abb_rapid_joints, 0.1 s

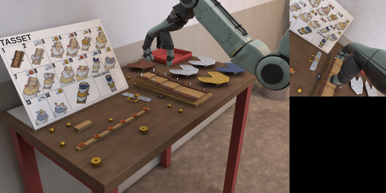R joints -7 17 110 0 -90 1, 649 89 942, 0 0 -100, 99 11 0, 76, tips 20 9 149, 30 104 150, 8 104 150, -14 48 80. Torso joints 660. Base. Camera -92 782 1277, 69 -58 -43, -65 -76 -1
MoveAbsJ [-7.0,17.2,109.6,-0.4,-89.9,0.8], vmax, fine, tool0;
g_MoveTo 75.9;
Set_thumb [19.6,8.8,148.8];
Set_index [30.3,103.6,150.1];
Set_middle [8.5,104.0,149.9];
Set_ring [-13.5,48.5,80.1];
Set_torso [660.2];
Set_base [0.0,0.0,0.0];

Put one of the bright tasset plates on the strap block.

MoveAbsJ [-0.5,17.6,106.1,3.9,-87.0,-5.1], vmax, fine, tool0;
g_MoveTo 76.2;
Set_thumb [19.7,8.5,148.8];
Set_index [30.2,103.4,150.1];
Set_middle [8.5,103.9,149.9];
Set_ring [-13.5,49.2,79.7];
